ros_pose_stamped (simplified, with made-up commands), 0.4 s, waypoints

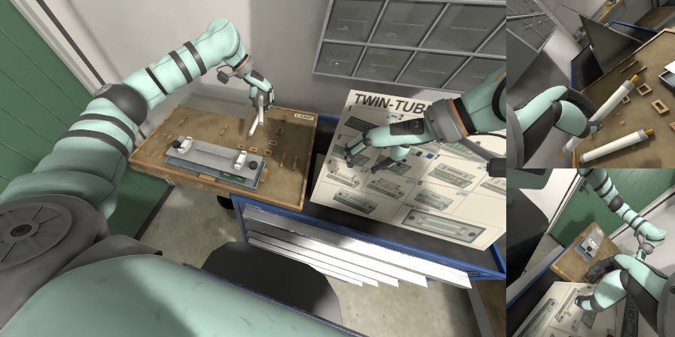R 359 -125 1144, 0 0 -100, 10 100 0, 32, tips 12 17 104, 20 62 105, 5 62 105. L 554 153 1088, -3 1 -100, -24 97 2, 11, tips 13 -29 104, 20 -52 105, 5 -52 105. Base. Head 18 52. Camera 95 23 1430, 54 19 -82, 31 -95 -2
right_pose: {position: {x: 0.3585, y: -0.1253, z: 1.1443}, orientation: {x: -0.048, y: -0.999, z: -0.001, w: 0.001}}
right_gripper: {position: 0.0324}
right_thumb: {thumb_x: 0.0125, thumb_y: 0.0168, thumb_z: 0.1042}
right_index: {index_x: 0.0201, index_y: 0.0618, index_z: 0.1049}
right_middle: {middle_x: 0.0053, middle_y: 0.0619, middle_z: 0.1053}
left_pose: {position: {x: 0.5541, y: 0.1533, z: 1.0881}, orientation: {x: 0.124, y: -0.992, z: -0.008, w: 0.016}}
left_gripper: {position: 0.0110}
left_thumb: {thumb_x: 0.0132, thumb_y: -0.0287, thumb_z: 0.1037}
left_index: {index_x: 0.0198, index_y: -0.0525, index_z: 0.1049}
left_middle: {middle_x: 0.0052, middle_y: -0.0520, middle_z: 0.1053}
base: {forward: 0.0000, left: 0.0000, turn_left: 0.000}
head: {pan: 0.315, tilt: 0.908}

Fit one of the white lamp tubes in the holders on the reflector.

right_pose: {position: {x: 0.3587, y: -0.1251, z: 1.1442}, orientation: {x: -0.048, y: -0.999, z: 0.000, w: 0.001}}
right_gripper: {position: 0.0327}
right_thumb: {thumb_x: 0.0126, thumb_y: 0.0165, thumb_z: 0.1042}
right_middle: {middle_x: 0.0052, middle_y: 0.0611, middle_z: 0.1053}
left_pose: {position: {x: 0.4927, y: 0.1877, z: 1.0906}, orientation: {x: 0.363, y: -0.930, z: -0.022, w: 0.057}}
left_gripper: {position: 0.0000}
left_thumb: {thumb_x: 0.0139, thumb_y: -0.0392, thumb_z: 0.1001}
left_index: {index_x: 0.0186, index_y: -0.0484, index_z: 0.1030}
left_middle: {middle_x: 0.0048, middle_y: -0.0455, middle_z: 0.1028}
base: {forward: 0.0000, left: -0.0001, turn_left: 0.000}
head: {pan: 0.314, tilt: 0.908}
